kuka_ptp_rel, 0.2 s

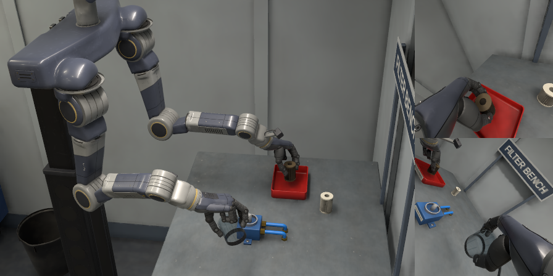R joints 25 -2 -1 113 36 -67 -54, 467 -251 1031, 36 -4 -93, 84 45 30, 50, tips 15 14 124, 24 79 125, 6 79 125, -10 43 56, -22 42 51. L joints -9 18 2 75 -29 -61 79, 589 201 922, 32 -21 -93, -54 -84 0, 31, tips 15 -23 124, 24 -68 125, 6 -70 125, -10 -43 56, -22 -42 51. Torso joints 745. Base. Camera 700 -1375 2014, -21 83 -52, 98 21 -5

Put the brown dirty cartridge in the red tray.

R: PTP_REL {A1 0.00, A2 -0.04, A3 0.00, A4 0.06, A5 0.00, A6 0.00, A7 0.00}
R: GRIP(35.1)
L: PTP_REL {A1 -0.04, A2 0.75, A3 -0.10, A4 -3.53, A5 -0.94, A6 1.10, A7 0.93}
L: GRIP(16.2)
